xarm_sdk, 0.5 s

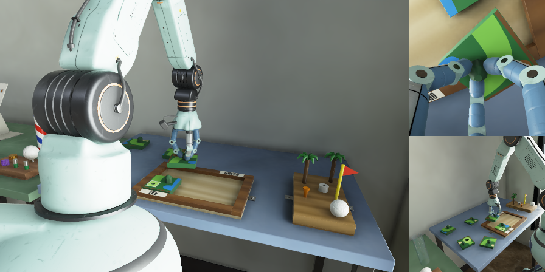R 362 -146 84, -2 -1 -100, 97 25 -2, 14, tips 0 -14 146, 14 9 146, -12 7 146. Base. Camera -491 -199 410, 96 0 -29, 1 -100 4
arm.set_servo_cartesian([362.3, -145.9, 83.7, -179.1, 0.1, 104.7])
arm.set_gripper_position(83)
arm.move_thumb(0.0, -14.2, 145.8)
arm.move_index(14.3, 8.5, 145.8)
arm.move_middle(-12.1, 7.1, 145.9)
base.move(0.0, 0.0, 0.0)

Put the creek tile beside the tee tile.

arm.set_servo_cartesian([346.4, -114.6, 65.0, -179.4, 0.1, 88.3])
arm.set_gripper_position(0)
arm.move_thumb(0.0, 4.9, 135.7)
arm.move_index(-8.7, -6.5, 129.8)
arm.move_middle(12.9, -6.9, 128.9)
base.move(-0.1, -0.2, 0.0)
